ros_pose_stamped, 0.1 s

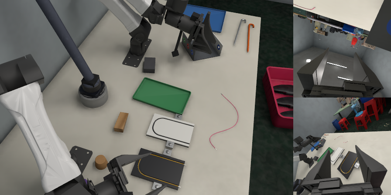R 307 -275 165, 61 76 -20, 66 -64 -39, 75. L 357 297 105, 98 -9 -20, 7 99 -9, 75. Camera 362 -515 708, -20 62 -76, 95 32 1
right_pose: {position: {x: 0.3074, y: -0.2748, z: 0.1652}, orientation: {x: -0.753, y: -0.185, z: -0.501, w: 0.384}}
right_gripper: {position: 0.0750}
left_pose: {position: {x: 0.3570, y: 0.2971, z: 0.1053}, orientation: {x: 0.000, y: 0.774, z: -0.057, w: 0.631}}
left_gripper: {position: 0.0750}

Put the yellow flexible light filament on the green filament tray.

right_gripper: {position: 0.0577}
